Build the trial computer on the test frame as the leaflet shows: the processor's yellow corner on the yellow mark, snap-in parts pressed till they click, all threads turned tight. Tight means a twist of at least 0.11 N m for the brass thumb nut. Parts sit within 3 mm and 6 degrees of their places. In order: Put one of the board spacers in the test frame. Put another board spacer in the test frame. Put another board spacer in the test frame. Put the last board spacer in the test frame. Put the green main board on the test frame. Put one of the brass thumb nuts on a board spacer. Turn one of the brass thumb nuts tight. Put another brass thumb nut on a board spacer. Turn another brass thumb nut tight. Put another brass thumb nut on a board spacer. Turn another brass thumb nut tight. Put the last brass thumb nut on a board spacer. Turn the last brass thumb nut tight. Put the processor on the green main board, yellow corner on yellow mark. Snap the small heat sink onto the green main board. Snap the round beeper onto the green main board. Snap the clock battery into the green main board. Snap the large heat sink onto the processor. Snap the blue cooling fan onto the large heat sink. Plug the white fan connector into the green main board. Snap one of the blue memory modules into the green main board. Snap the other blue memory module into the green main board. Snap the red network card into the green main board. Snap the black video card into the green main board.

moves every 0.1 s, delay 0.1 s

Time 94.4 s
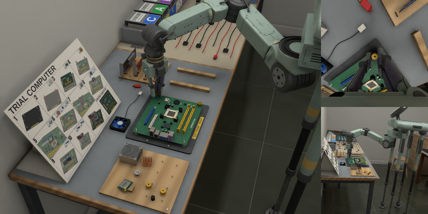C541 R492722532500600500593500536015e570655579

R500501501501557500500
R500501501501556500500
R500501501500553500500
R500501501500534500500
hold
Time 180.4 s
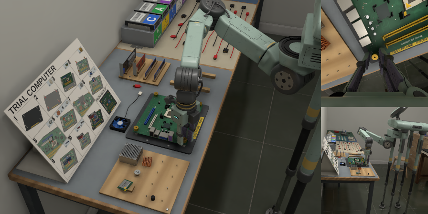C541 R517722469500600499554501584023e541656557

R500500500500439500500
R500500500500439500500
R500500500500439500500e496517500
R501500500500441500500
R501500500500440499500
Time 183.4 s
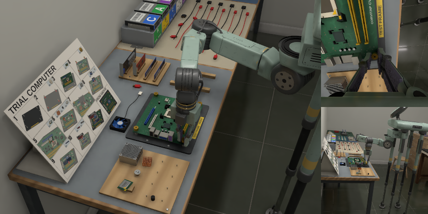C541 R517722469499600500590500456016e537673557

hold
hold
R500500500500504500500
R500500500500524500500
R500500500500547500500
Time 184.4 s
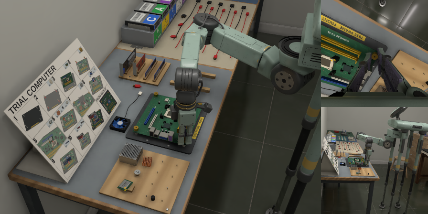C541 R517722469500600500489500401015e538666557

R501500500500560500500
R501500499500560500500
R501500499500561500500
R501500499500560500500
R500500499500561500500
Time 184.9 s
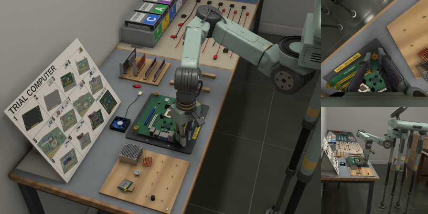C541 R517722470500600500407500464015e540658557

R500500499500560500500
R500500499500561500500
R500500499500560500500
R500500499500560500500e503488497
R499500499500561500500e500500499
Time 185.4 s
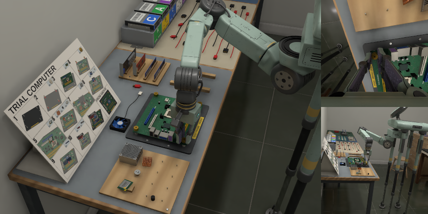C541 R518722469500600499425501566015e542650556

R499500499500562500500
R499500499500560500500e499502499
R499500499501561500500e498503500
R499500500501560500500e500498500
R499500500500560501500e499502499
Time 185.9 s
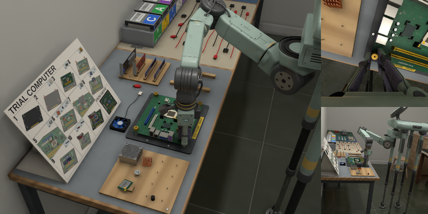C541 R517722469501600499525501597015e542650556

R499500500501560501500
R499500500500561500500e500500500
R499500500500561500500e499502500
R499500500500557500500
R499500500500535500500
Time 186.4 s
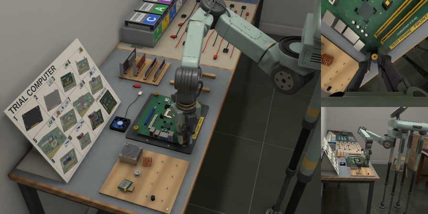C541 R517722469500600499597500523015e542649556

R500500500500513500500
hold
hold
R500500500500500500510
R500500500500500500507
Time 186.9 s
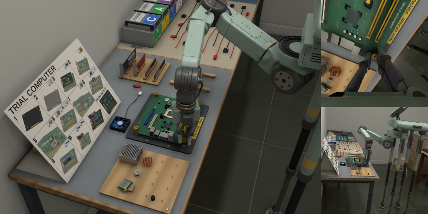C541 R517722469500600499599500511015e543648555

hold
hold
R500500500500496500500
R500500500500475500500e497511502
R500500500500453500500
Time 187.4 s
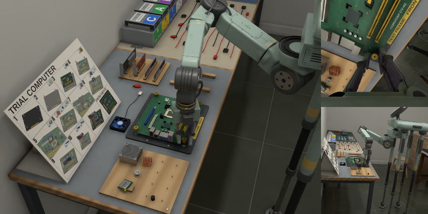C541 R517722469500600499597500526023e542650556

R500500500500442500500
R500500500500440500500
R500500500500440500500e495519501
R500500500500440500500
R501501500500439500500
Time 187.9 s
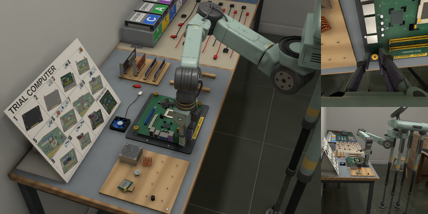C541 R517722469500600499524501597023e540659557

R500500500500439500500
R500500500500440500500
R500500500500440500500
R501500500500440500500e496516498
R501500500500441500500
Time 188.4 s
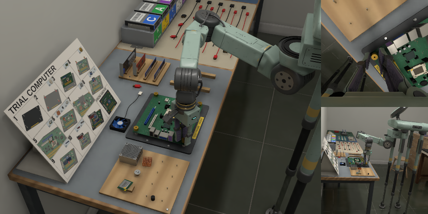C541 R517722469500600500424500565023e538667557

R500501500500439500500
R500500500500439500500
R500500500500440500500
R500500501500441500500
R500500500500441500500
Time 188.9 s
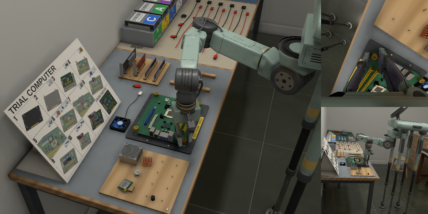C541 R517722469500600500407500462023e537672557

R500500500500440500500e500497499
R500500500501439500500
R500500501501440500500
R500500500500439499500
R499500500500439499500
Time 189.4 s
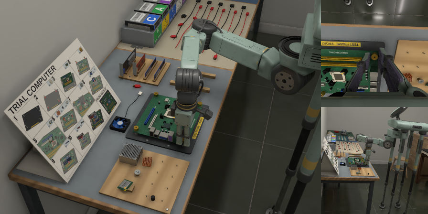C541 R517722469500600501492501400023e537674556

R499500500500440500500e502491502
R500500500500440500500e502488501
R500500500500441500500
R500501499500445499500
R500500500500464500500
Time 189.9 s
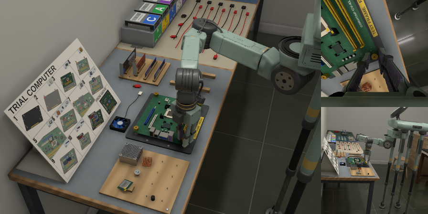C541 R517722469500600500583500445023e537674557

R500500500500486500500
R500500500500497500500
hold
hold
R500500500500501500478
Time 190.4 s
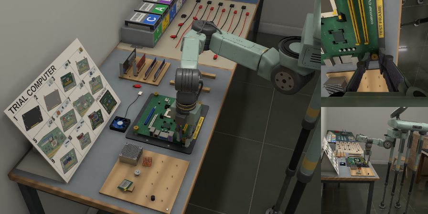C541 R517722469500600500590500456023e537674556

hold
hold
hold
hold
hold
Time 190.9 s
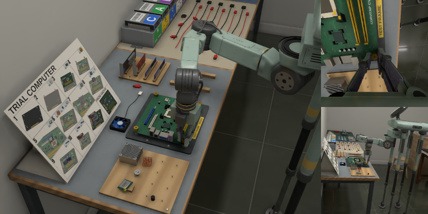C541 R517722469500600500590500456016e537674556

hold
hold
R500500500500504500500
R500500500500524500500
R500500500500546500500
